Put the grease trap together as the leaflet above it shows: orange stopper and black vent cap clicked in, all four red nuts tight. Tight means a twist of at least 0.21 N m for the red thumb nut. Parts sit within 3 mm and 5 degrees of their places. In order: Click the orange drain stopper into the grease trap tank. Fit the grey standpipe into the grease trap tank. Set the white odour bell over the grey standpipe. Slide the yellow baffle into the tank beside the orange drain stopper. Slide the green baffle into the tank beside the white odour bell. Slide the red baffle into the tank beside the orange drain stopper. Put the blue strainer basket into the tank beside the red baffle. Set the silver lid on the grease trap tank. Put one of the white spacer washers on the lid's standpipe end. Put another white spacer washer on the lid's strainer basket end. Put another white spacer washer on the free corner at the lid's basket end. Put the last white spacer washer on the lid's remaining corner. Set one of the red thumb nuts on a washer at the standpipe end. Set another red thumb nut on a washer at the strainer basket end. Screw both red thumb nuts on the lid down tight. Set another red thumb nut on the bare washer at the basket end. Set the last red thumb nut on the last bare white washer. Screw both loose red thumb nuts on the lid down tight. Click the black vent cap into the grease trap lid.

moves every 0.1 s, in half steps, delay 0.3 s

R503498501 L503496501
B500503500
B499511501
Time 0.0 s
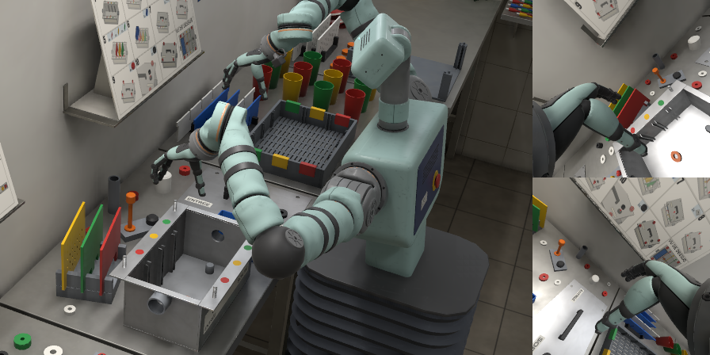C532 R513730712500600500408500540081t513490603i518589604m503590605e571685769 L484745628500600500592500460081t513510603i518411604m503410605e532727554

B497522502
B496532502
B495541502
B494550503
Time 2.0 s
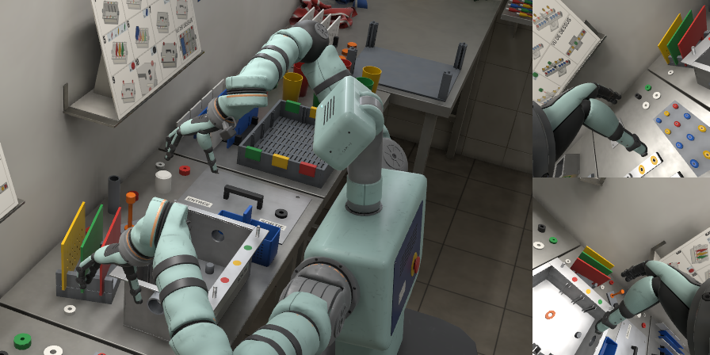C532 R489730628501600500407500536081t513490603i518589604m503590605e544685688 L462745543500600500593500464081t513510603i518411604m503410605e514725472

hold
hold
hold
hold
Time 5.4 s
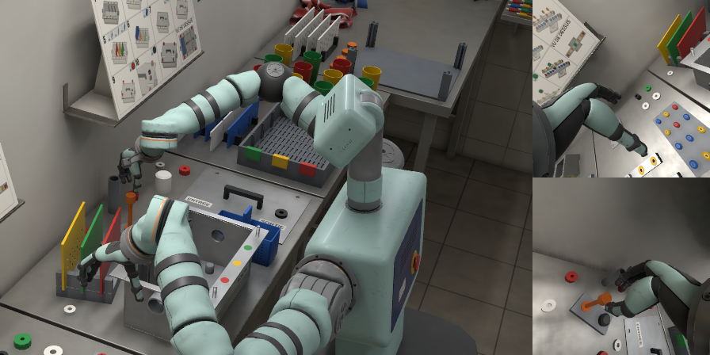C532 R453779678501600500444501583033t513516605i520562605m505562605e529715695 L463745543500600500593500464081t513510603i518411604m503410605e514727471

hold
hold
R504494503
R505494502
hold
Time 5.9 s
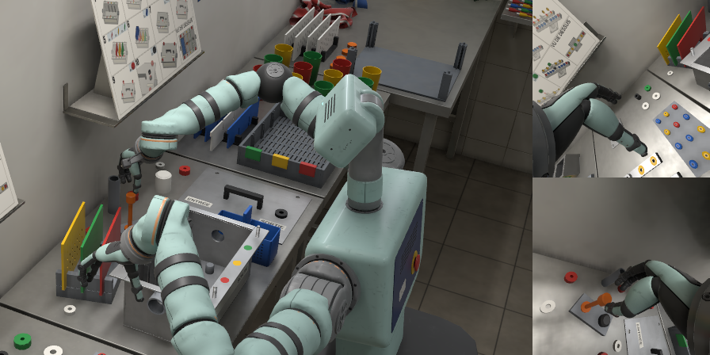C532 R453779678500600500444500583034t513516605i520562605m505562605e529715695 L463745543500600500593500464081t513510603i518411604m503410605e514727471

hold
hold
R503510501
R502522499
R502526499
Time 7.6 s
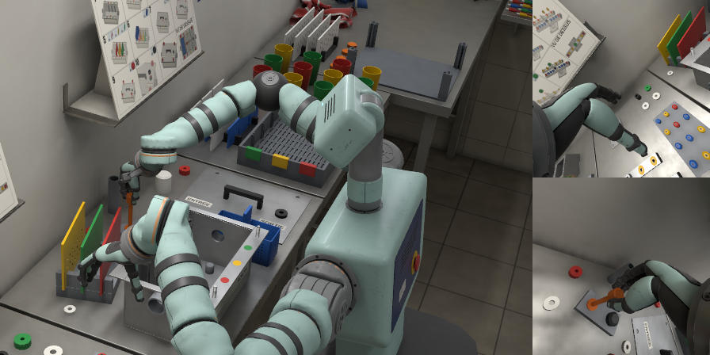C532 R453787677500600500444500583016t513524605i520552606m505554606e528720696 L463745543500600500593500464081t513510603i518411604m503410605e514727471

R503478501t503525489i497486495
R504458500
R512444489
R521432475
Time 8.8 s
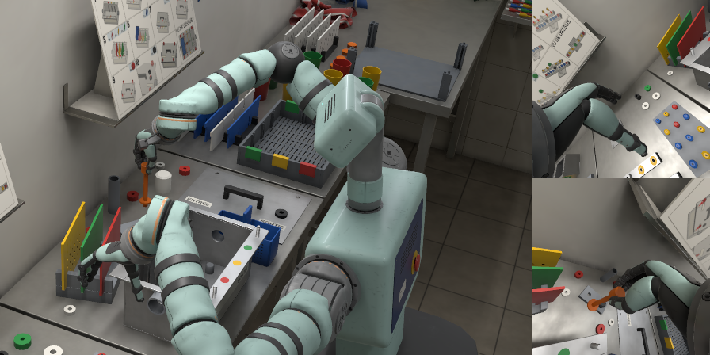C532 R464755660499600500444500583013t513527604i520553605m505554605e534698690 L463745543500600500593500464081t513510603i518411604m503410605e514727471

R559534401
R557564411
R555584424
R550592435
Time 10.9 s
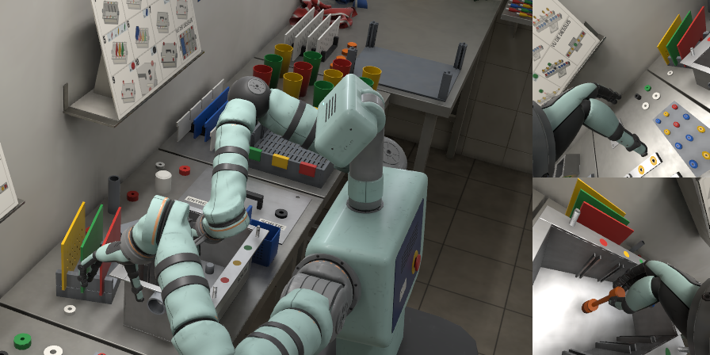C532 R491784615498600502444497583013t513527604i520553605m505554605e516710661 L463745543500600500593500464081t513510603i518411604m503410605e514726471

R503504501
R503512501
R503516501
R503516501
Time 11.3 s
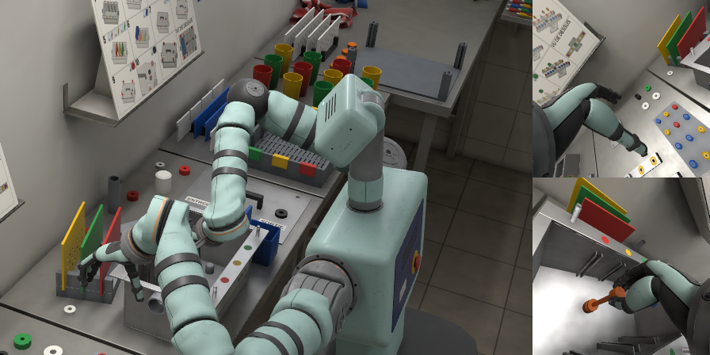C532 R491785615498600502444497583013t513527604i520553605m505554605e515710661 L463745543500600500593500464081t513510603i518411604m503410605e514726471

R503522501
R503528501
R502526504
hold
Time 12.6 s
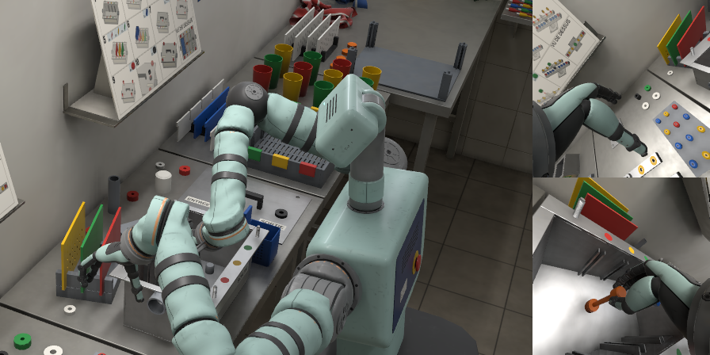C532 R491787615498600502444497583013t513527604i520552605m504554604e515711660 L462745543500600500593500464081t513510603i518411604m503410605e514726471

hold
Rt502520493i499490497m500490497
Rt501507498i500497499m500497499
Rt500499500i500501500m500501500
Rt500499500i499501500
Rt500499500i499502500m500502500
Rt500498500i500502500m500502500
Rt500494500i500506500m500506500
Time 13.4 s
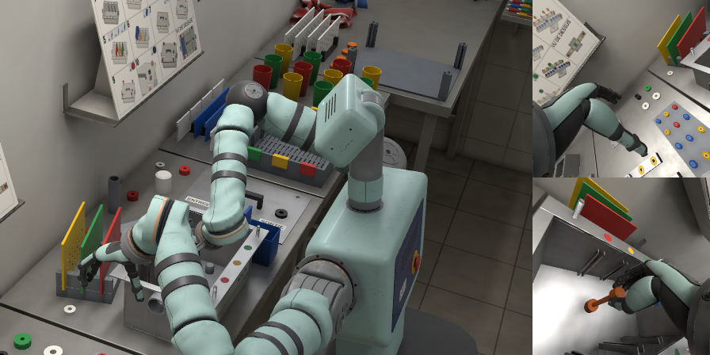C532 R491786615498600502444497583018t513525604i520554606m504556605e515710660 L463745543500600500593500464081t513510603i518411604m503410605e514726471

Rt500492500i500507500m500507500
Rt500494500i500505500m501505500
Rm501501500
R504494503
R504476503
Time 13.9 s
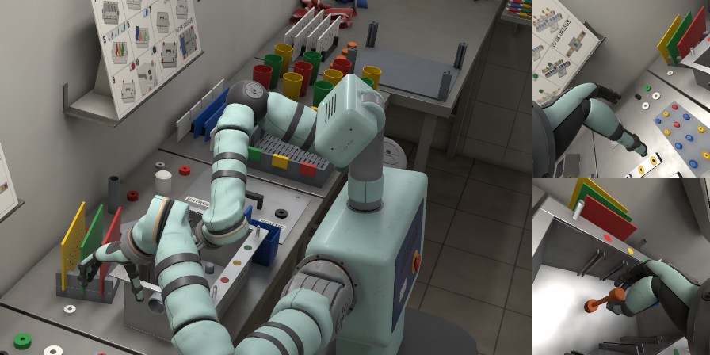C532 R491786615498600502444497583031t512518604i520561606m505563605e515710660 L463745543500600500593500464081t513510603i518411604m503410605e514726471

R501460502t500497500i500502500m500501500
R496454509t500496500i500504500m500504500
R486454521e515476524
R469454548503498501500e520478542
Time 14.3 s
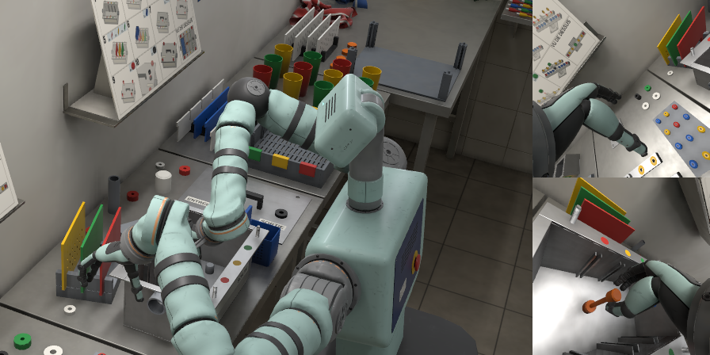C532 R491782615498600502444497583032t512517604i520562606m505562605e516707661 L463745543500600500593500464081t513510603i518411604m503410605e514726471

R452454573504494503500e527476556
R445460592505492504500e533480566
R446470603506490503500e534492573
R445482606507488505500
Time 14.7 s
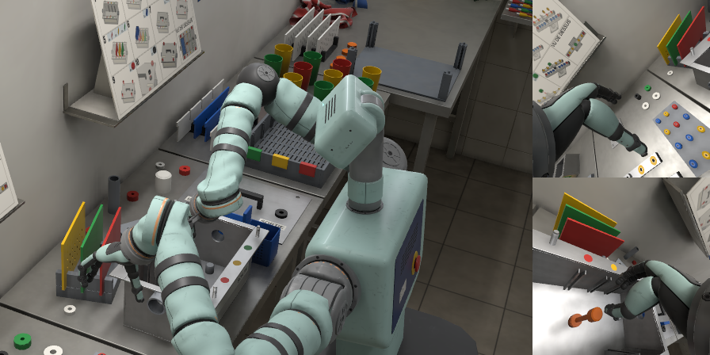C532 R485773623497600503443496582039t512514604i520565606m505566605e520703666 L463745543500600500593500464081t513510603i518411604m503410605e514726471

R444494609507488505500
R444506609507488505500
R446514608505490506500
R445520606505490506500
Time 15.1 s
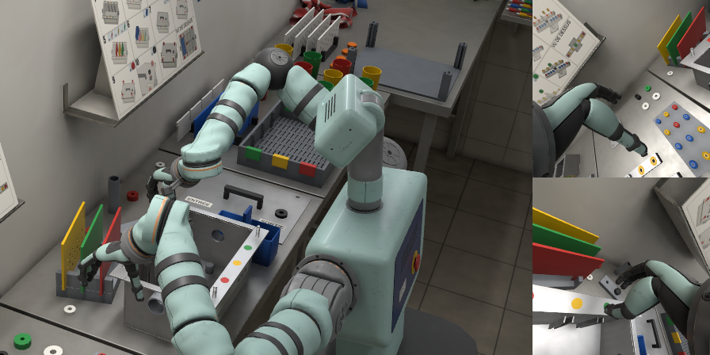C532 R472768646494600507437491577039t512514604i520565606m505566605e527700682 L463745543500600500593500464081t513510603i518411604m503410605e514726471

R443524607506490508500
R442530605506490508500
R443534602505492506500
R445536597503492505500
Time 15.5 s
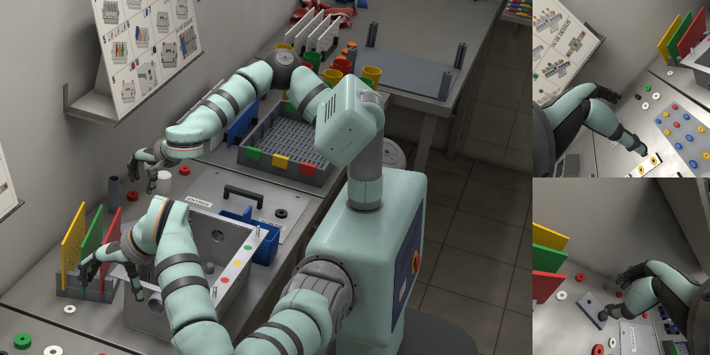C532 R457772673489599511430485570039t512514604i520565606m505566605e534708697 L463745543500600500593500464081t513510603i518411604m503410605e514727471

R448538586503492505500
R461534563
R476526540502498504500
R488514520
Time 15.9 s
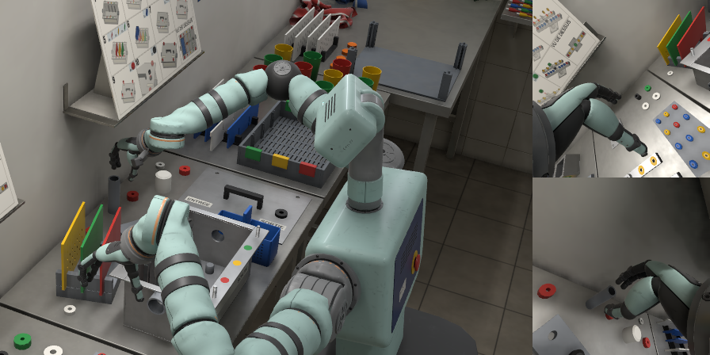C532 R444780694486598513427481565039t512514604i520565606m505566605e534718702 L463745543500600500593500464081t513510603i518411604m503410605e514727471

hold
hold
hold
hold
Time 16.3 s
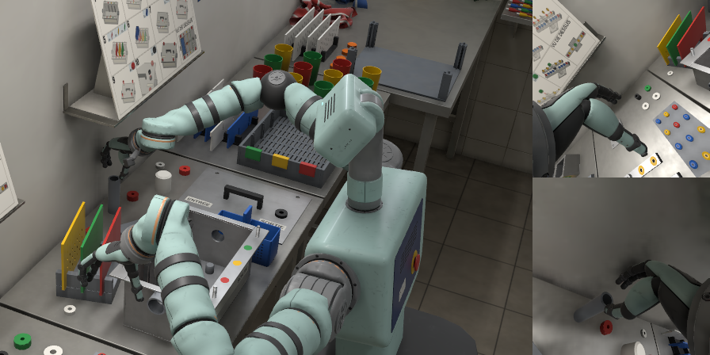C532 R441784700485598514426480564039t512514604i520565606m505566605e533722702 L463745543500600500593500464081t513510603i518411604m503410605e514727471

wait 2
R502510499
R504524498500498500500
R504526498
R502524499t500504500i500497500m500497500
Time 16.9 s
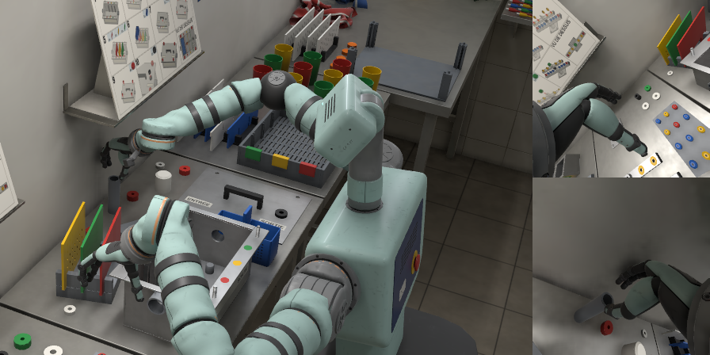C532 R441785700484598514426479564039t512514604i520565606m505566605e532723702 L463745543500600500593500464081t513510603i518411604m503410605e514727471

R503524501t500506500i500494500m500495500
R504522503m500495500
R503510501t500504500i500494500m500495500
Rt500504500i500494500m500495500
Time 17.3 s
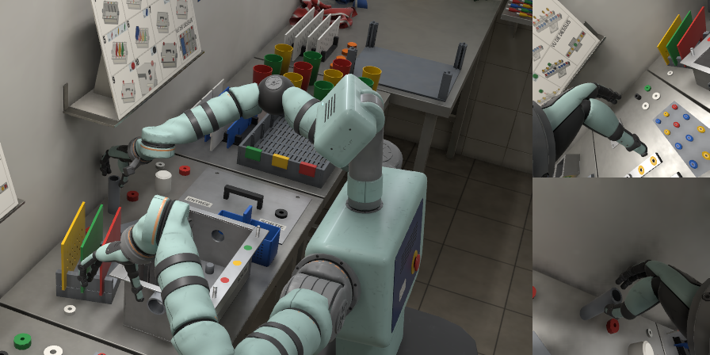C532 R441791699485598514426480564037t512515604i520564606m505565605e532727702 L463745543500600500593500464081t513510603i518411604m503410605e514727471

R503498501i500494500m500495500
Rt500499500i500494500m500495500
Rt501506499i500496499m500497499
Rt502515496i499494497m500495497
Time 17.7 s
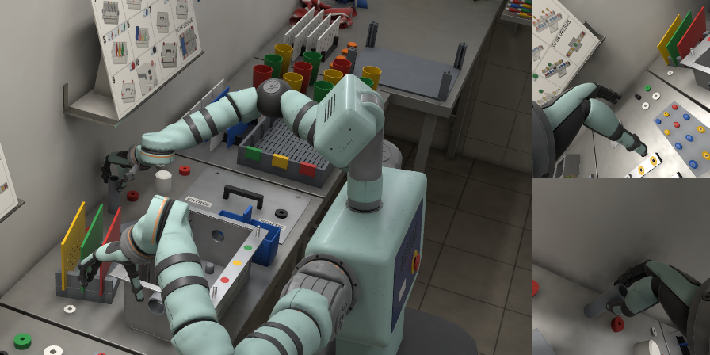C532 R441794699485598514426479564025t512520605i520557606m505559605e531728702 L463745543500600500593500464081t513510603i518411604m503410605e514727471

Rt502523493i499492496m500493496
Rt502521494
Rt502520494i498490497m499491497
hold
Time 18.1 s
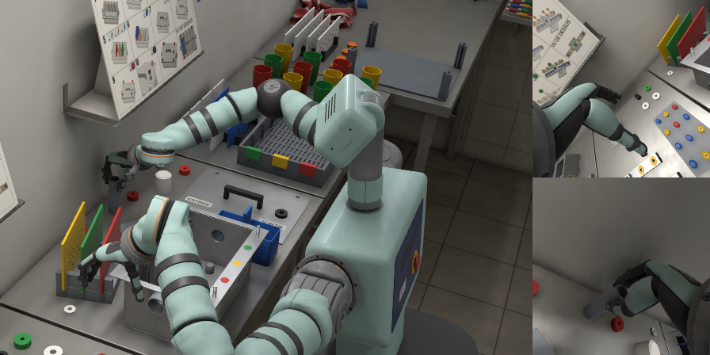C532 R441794700485598514426479564023t513521604i520555605m505557605e531728701 L463745543500600500593500464081t513510603i518411604m503410605e514727471

hold
hold
R510480502
R520460503
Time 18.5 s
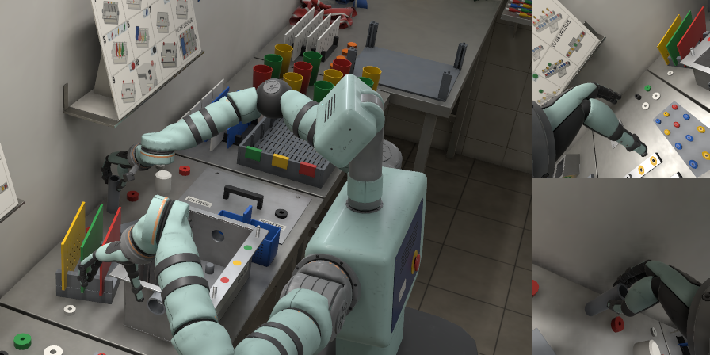C532 R441794700485598514426479564021t513522604i520555605m505557604e531728702 L463745543500600500593500464081t513510603i518411604m503410605e514727471

R550446510497500499500
R583438515496500497500
R603434520495500496500
R614438524495500494500
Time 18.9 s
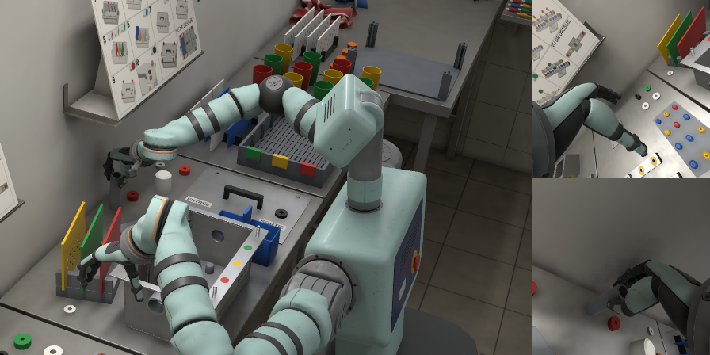C532 R444788700485598513426480564021t513522604i520555605m504557605e536722705 L462745543500600500593500464081t513510603i518411604m503410605e514727471

R619440523493500490500
R618440522492500489500
R616436518492500489500
R613432513492500489500
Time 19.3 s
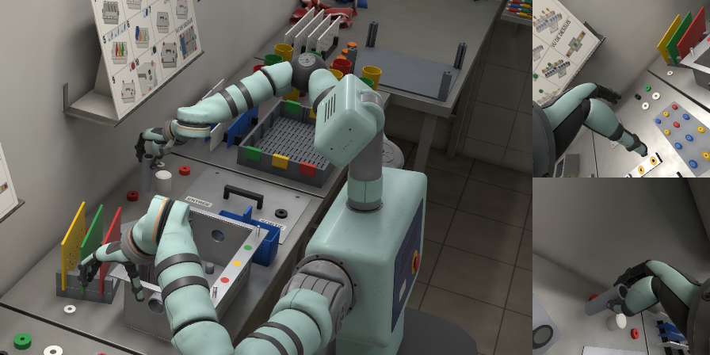C532 R466775704487599510425484564021t513522604i520555605m504557605e558711715 L463745543500600500593500464081t513510603i518411604m503410605e514727471

R606428508492502489500
R591430502492502489500
R566446497494500492500
R541468496496500493500
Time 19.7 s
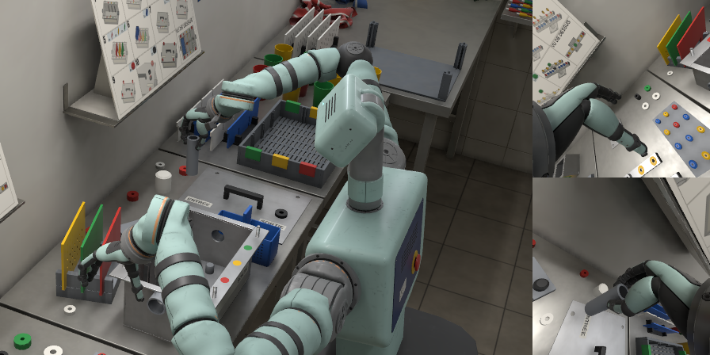C532 R491761708494600504424493565021t513522604i520555605m504557605e583707719 L463745544500600500593500464081t513510603i518411604m503410605e514727471

R520484499
R506492499499500498500t501520494
hold
hold
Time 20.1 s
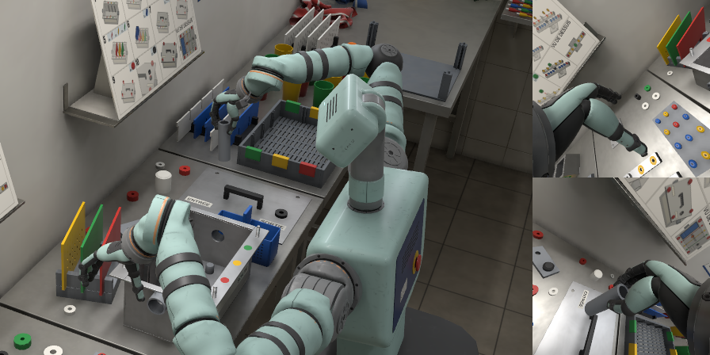C532 R504752707499600500424499565021t513522604i520555605m504557605e592707719 L463745543500600500593500464081t513510603i518411604m503410605e514726471

hold
R501492493500508500500
R493482479500524500500
R488468461500546500500e437452479
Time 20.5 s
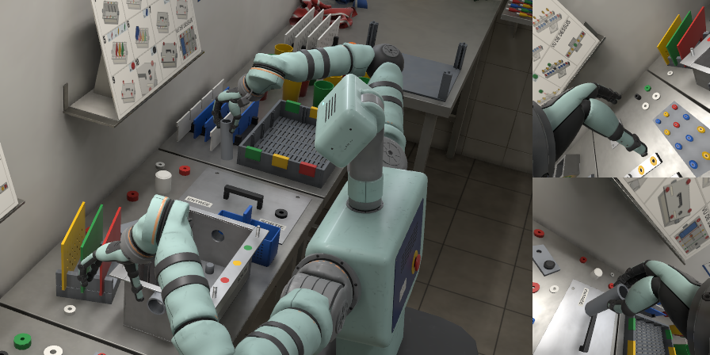C532 R504752707500600500424500565021t512522604i520555605m504557605e593707719 L463745544500600500593500464081t513510603i518411604m503410605e514727471

R492450446500568500500e420424459
R500432436502582499500e416410440
R512424437502584499500e430410428
R519432447500572500500e453428432
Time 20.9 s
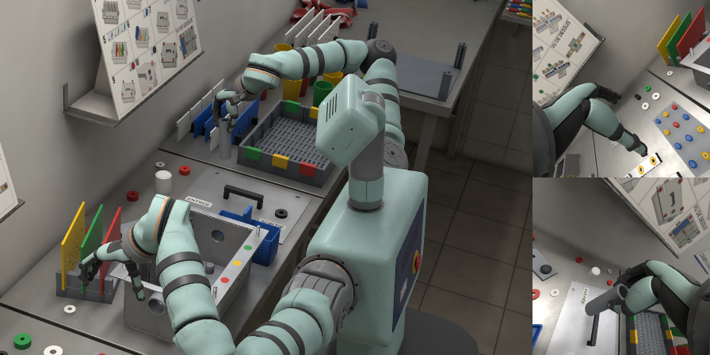C532 R503748703500600499438501579021t512522604i520555605m504557605e585702717 L463745544500600500593500464081t513510603i518411604m503410605e514727471

R518454466500546500500e473456453
R510480488500520500500e486482478
R504494500
hold
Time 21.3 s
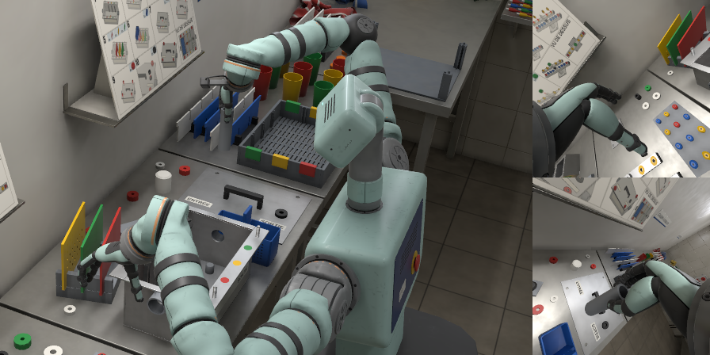C532 R505733689500600500497500600021t512522604i520555605m504557605e570682701 L463745543500600500593500464081t513510603i518411604m503410605e514727471

hold
hold
hold
hold
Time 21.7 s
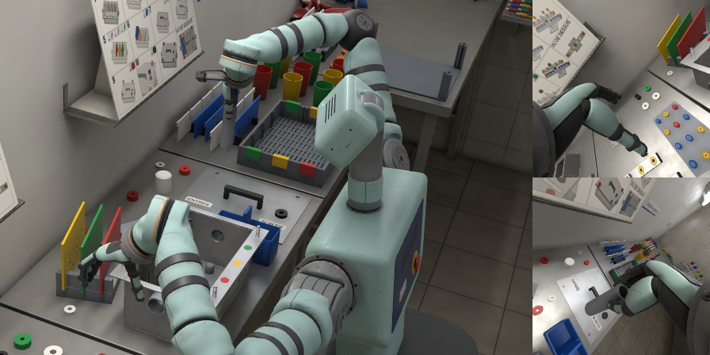C532 R505732688500600500502500600021t512522604i520555605m504557605e570682700 L463745544500600500593500464081t513510603i518411604m503410605e514727471

R503498501
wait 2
R512502493500506500500
R522510482502514499500
R527532456502524499500
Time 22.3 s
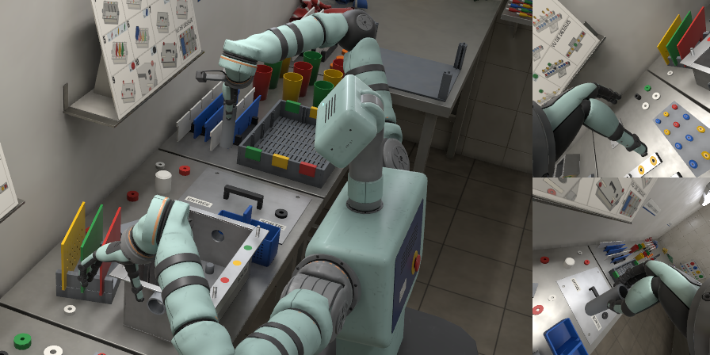C532 R505732688500600500502500600021t512522604i520555605m504557605e570682701 L463745543500600500593500464081t513510603i518411604m503410605e514727471

R526552430502536499500
R514558407504548498500
R501556391505556497500
R492550395505562497500t500520494m501492498
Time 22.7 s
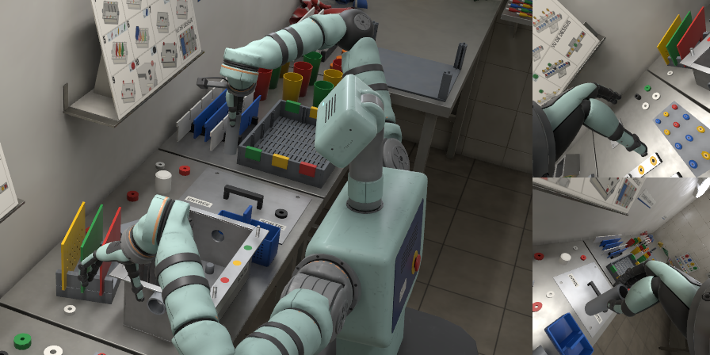C532 R509737681500600501516499599021t512522604i520555605m504557605e563681698 L463745543500600500593500464081t513510603i518411604m503410605e514727471

R487544407503568496500e401540446
R485538429503570496500
R485536447503568496500e436552473
R487536462502568495500e451554488
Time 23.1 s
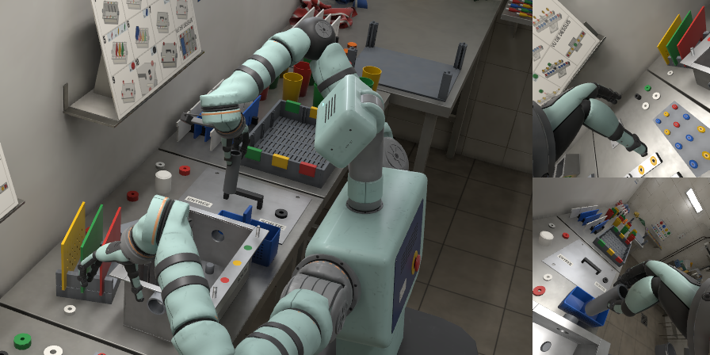C532 R509749658504600506557493582021t511522604i520555605m505557605e540687685 L462745543500600500593500464081t513510603i518411604m503410605e514727471

R486536473502568495500t504520494e462560504
R487540484500568496500e473570526
R490542494500568496500
R493542504499566494500
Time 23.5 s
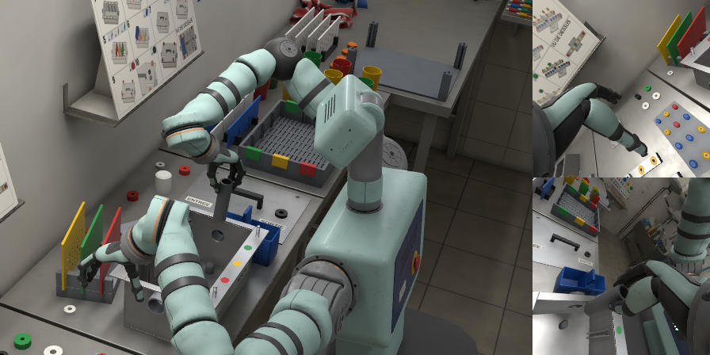C532 R505758647511599505590488542021t510522604i520555605m506558605e528699682 L463745543500600500593500464081t513510603i518411604m503410605e514726471

R497546511499560494500
R500554509499538498500
R503558505500514500500
R503554501500504500500
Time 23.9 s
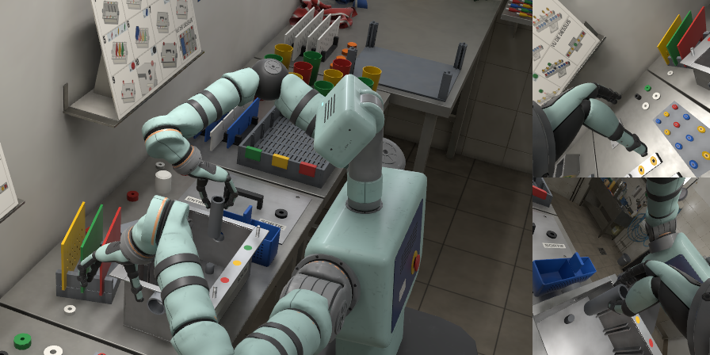C532 R503766645516599499599484499021t511522604i520555605m506558605e526711689 L463745543500600500593500464081t513510603i518411604m503410605e514727471

R502546499
R503526501t504520493m499490496
R504510503
hold
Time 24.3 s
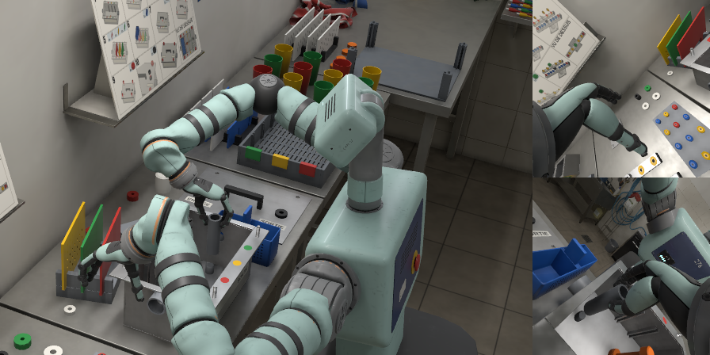C532 R503781646517598496597483481021t511522604i520555605m506558605e525724694 L463745543500600500593500464081t513510603i518411604m503410605e514727471

hold
hold
hold
hold
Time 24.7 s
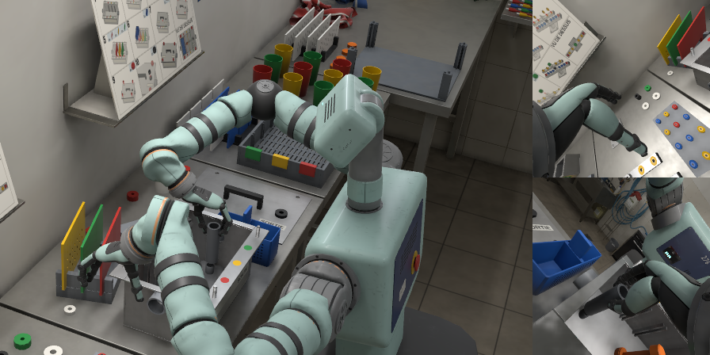C532 R503783647517598496597483481021t512522604i520555605m505557605e525725694 L463745543500600500593500464081t513510603i518411604m503410605e514727471

hold
R502498504
hold
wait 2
R503504501496500502500
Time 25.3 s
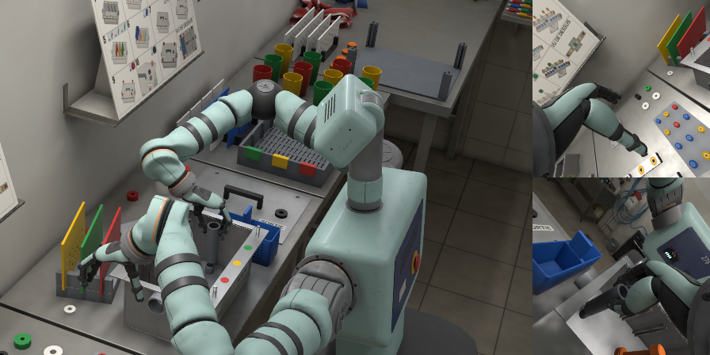C532 R502784647517599496597483481021t512522604i520555605m505557605e525725694 L463745543500600500593500464081t513510603i518411604m503410605e514727471

R503512501493500504500
R503514501
R503514501
R503512501
R503510501
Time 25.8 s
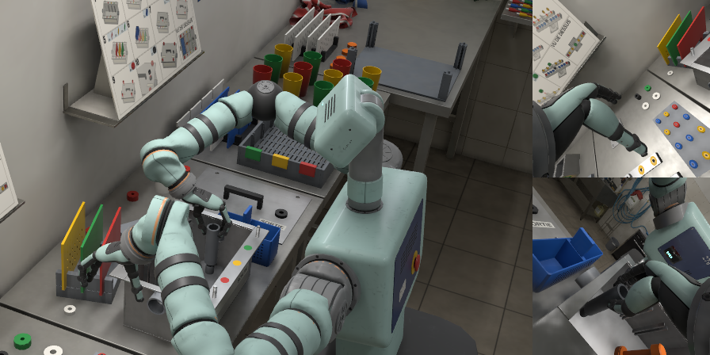C532 R502786647515599493597484482021t512522604i520555605m505557605e526727695 L463745543500600500593500464081t513510603i518411604m503410605e514727471

hold
hold
hold
R504506503
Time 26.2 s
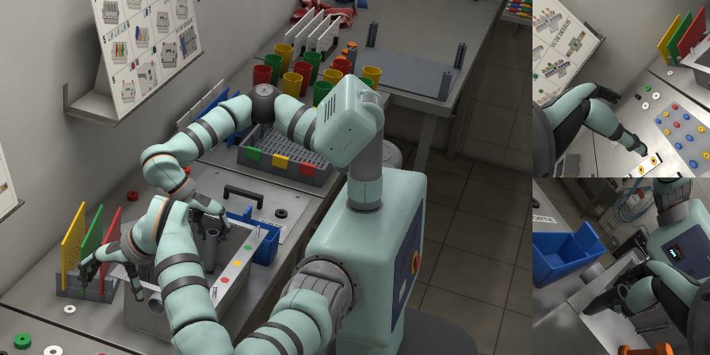C532 R502789647515599493597484482021t512522604i520555605m505557605e525729695 L463745543500600500593500464081t513510603i518411604m503410605e514727471

R503516501t502515496i499493499m500493498
R503516501t501505499i500497500m500498500
R503510501t500499500i500500499m500501500
Rt500499500i500501500m500501500
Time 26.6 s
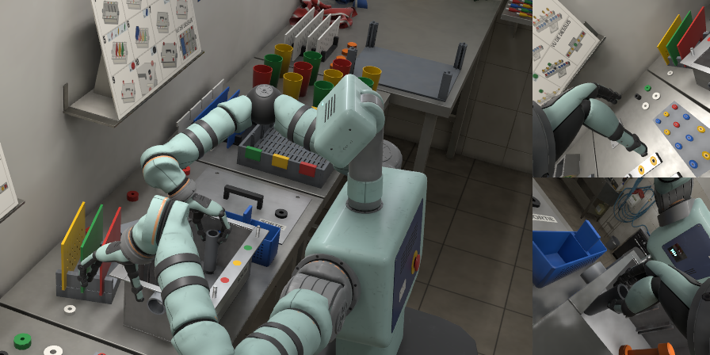C532 R502790647515599493597484482021t512522604i520555605m505557605e525730695 L463745543500600500593500464081t513510603i518411604m503410605e514727471

Rt500498500i500502500m500502500
Rt500498500i500503500m500502500
Rt500494500i500506500m500506500
Rt500495500
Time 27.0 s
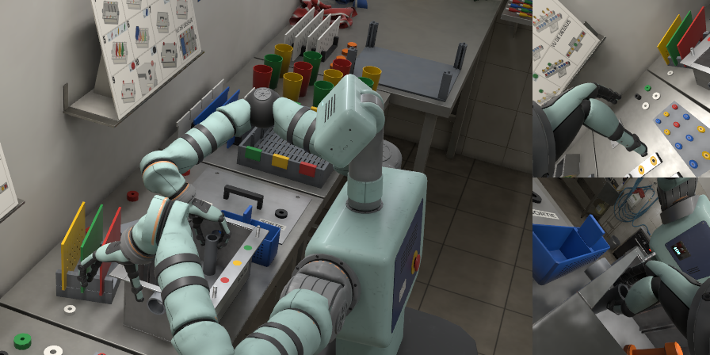C532 R502792647515599493597484482025t512520604i520557605m505559605e525731695 L463745543500600500593500464081t513510603i518411604m503410605e514727471

Rm500503500
R503490501t500499500
R503470501
R503446501t500496500i500505500m501503500
